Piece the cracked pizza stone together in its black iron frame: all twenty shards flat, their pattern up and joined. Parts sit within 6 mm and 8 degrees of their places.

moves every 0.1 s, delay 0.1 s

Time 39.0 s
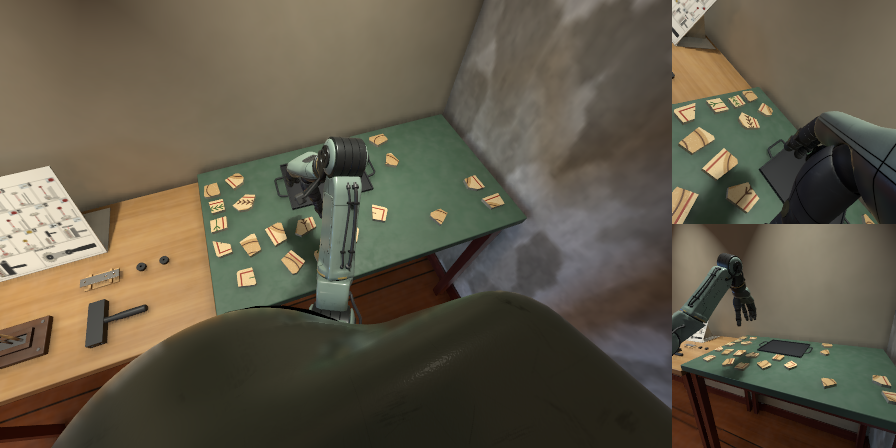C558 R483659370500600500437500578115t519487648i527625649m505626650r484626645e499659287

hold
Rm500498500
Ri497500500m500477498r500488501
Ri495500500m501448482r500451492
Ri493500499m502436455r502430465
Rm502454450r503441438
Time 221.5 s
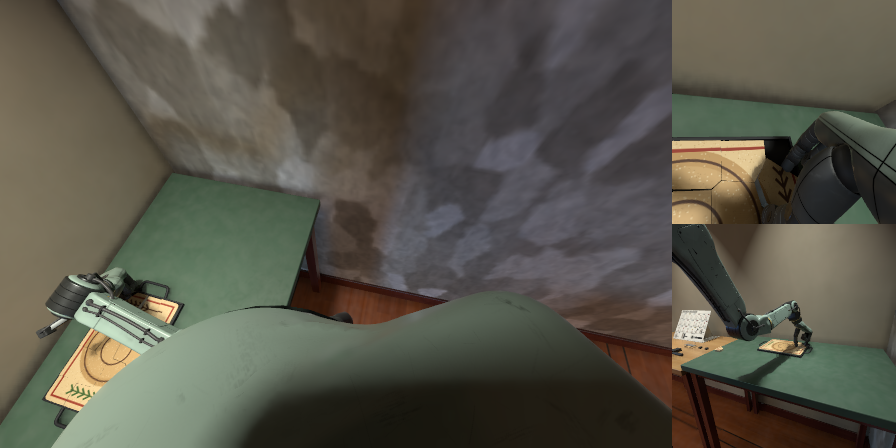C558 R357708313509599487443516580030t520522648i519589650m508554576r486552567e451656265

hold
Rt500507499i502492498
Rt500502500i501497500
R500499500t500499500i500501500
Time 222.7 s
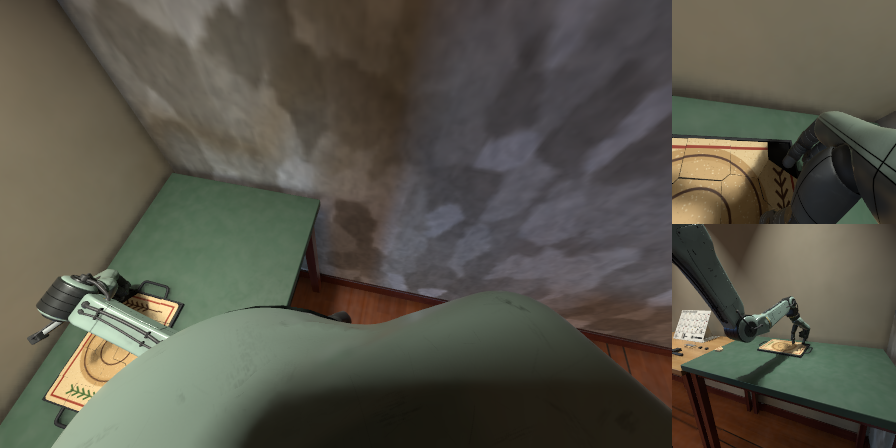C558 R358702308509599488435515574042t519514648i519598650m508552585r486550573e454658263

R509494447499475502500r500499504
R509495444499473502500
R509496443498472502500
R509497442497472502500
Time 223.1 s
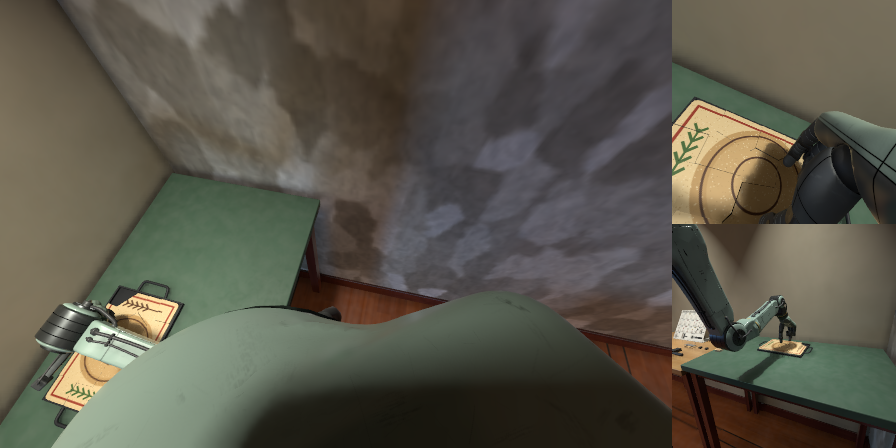C558 R362699286510599492412512546044t519513648i519599650m508553589r486549579e464663256

R509498442497472502500
R509498442497472502500
R509498442497472502500
R509499442496472501500
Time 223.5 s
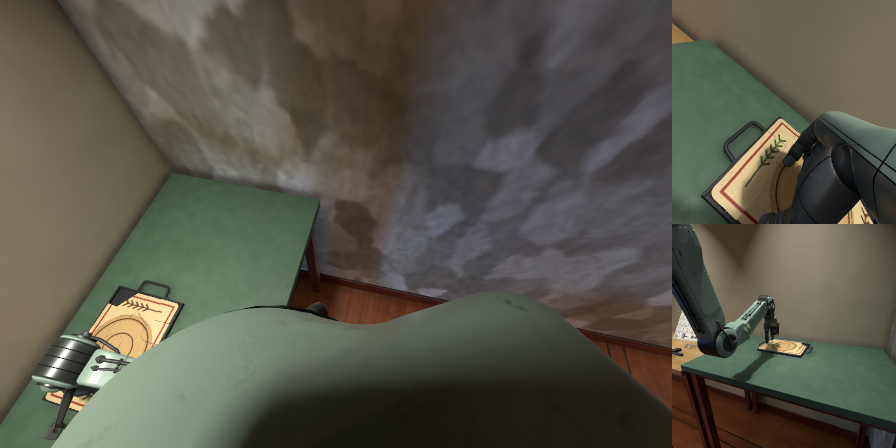C558 R366697260509599494401510504044t519513648i519599650m508553589r486549579e471665251

R509500442496472501500
R509501442496472501500
R509501442496472500500
R509501442496472500500
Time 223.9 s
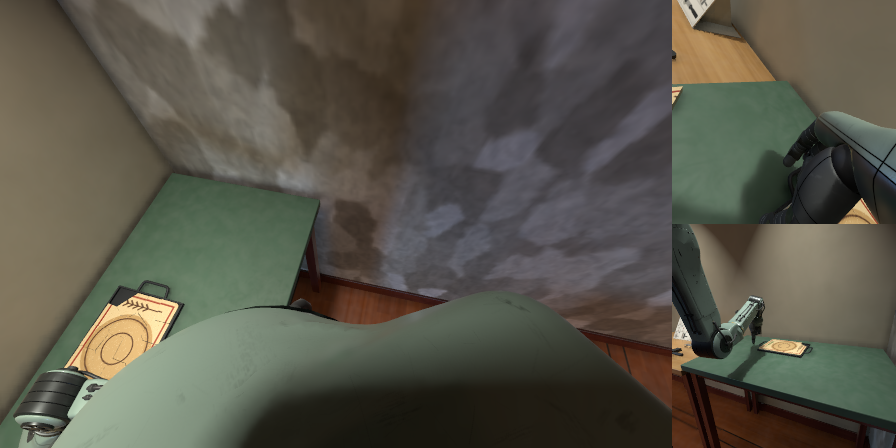C558 R370697234510599495408507462044t519513648i519599650m508553589r486549579e472665247

R509502442495472500500
R509503442495473500500
R509504442496473499500
R508505443496472499500
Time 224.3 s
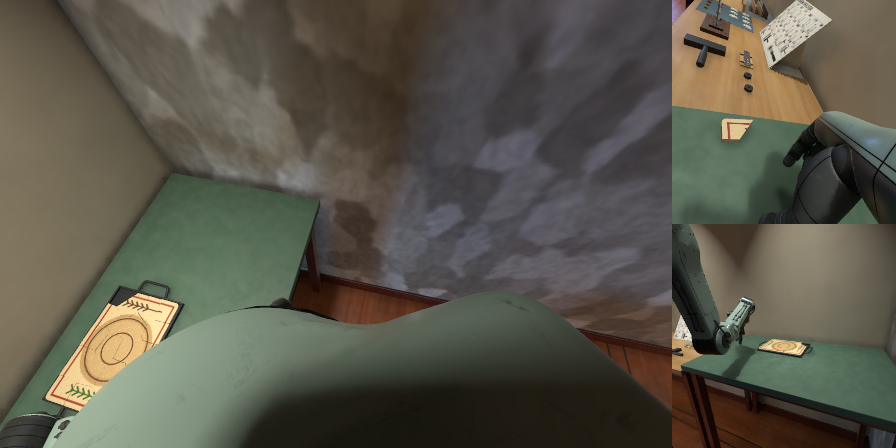C558 R375698208512599494432504426044t519513648i519599650m508553589r486549579e467664244

R507506446496474499500
R507507453497478498500
R505507464497483499500
R503507476497489499500
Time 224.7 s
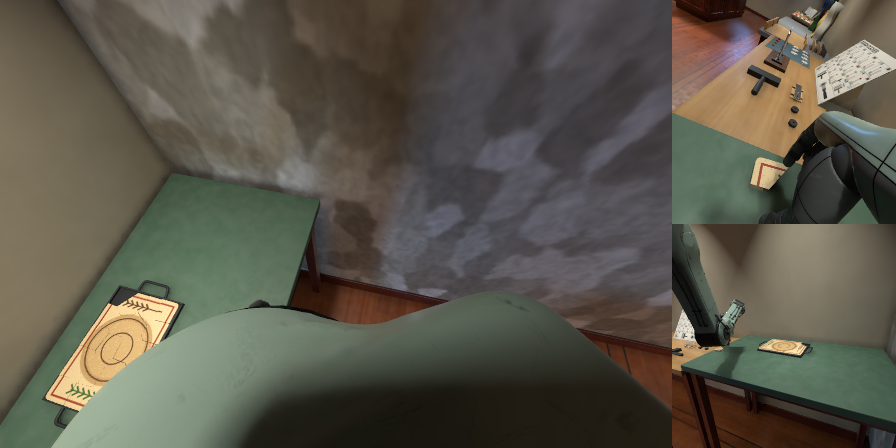C558 R379701185516599496466502406044t519513648i519599650m508553589r486549579e458660237

R502505488498495499500
R501502496499498500500
hold
hold
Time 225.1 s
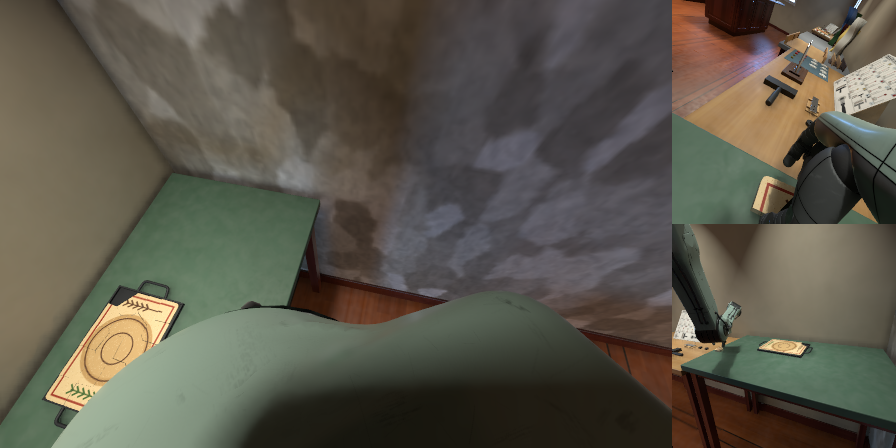C558 R380703178517598496477500403044t519513648i519599650m508553589r486549579e454659234

hold
R500511500t500504500i500497500
R500521501t500508500i500494500
R500518501t500511500i500491500
